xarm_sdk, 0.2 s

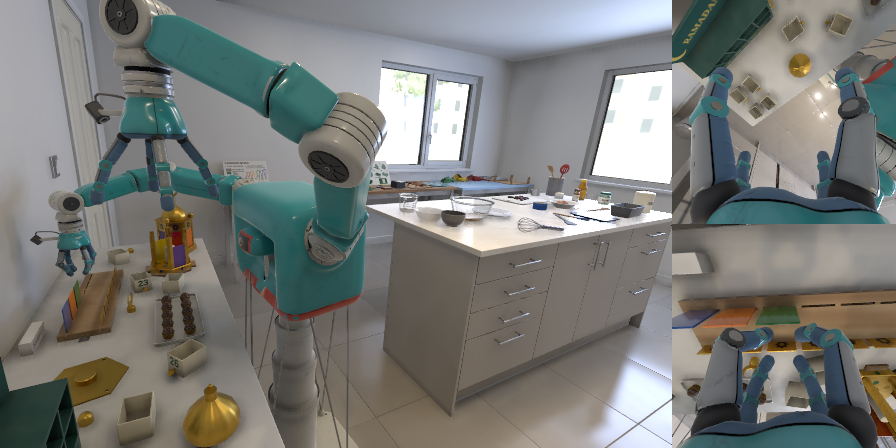R 550 -392 131, -1 0 -100, -81 -59 1, 36, tips 0 -25 123, 25 0 123, 0 25 124, -25 0 123. L 379 317 483, 0 0 -100, 0 -100 0, 126, tips 0 73 123, 73 0 123, 0 -73 123, -73 0 123. Base. Camera 433 845 577, -54 -80 -27, -83 55 4
right.set_servo_cartesian([549.8, -392.1, 130.8, 179.4, 0.4, -54.0])
right.set_gripper_position(244)
right.move_thumb(0.0, -24.7, 123.4)
right.move_index(24.6, 0.0, 123.4)
right.move_middle(0.0, 24.9, 123.5)
right.move_ring(-25.2, 0.0, 123.5)
left.set_servo_cartesian([378.6, 317.0, 482.9, 180.0, 0.0, 0.0])
left.set_gripper_position(850)
left.move_thumb(0.0, 72.7, 123.1)
left.move_index(72.8, 0.0, 123.1)
left.move_middle(0.0, -72.8, 123.1)
left.move_ring(-72.8, 0.0, 123.1)
base.move(0.0, 0.0, 0.0)

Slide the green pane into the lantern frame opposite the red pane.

right.set_servo_cartesian([561.8, -385.6, 122.9, 179.3, 0.5, -51.8])
right.set_gripper_position(247)
right.move_thumb(0.0, -25.3, 122.9)
right.move_index(25.0, 0.0, 123.4)
right.move_middle(0.0, 25.1, 123.4)
right.move_ring(-25.7, 0.0, 123.1)
left.set_servo_cartesian([378.2, 316.8, 483.1, 180.0, 0.0, 0.0])
base.move(0.1, 0.0, 0.0)
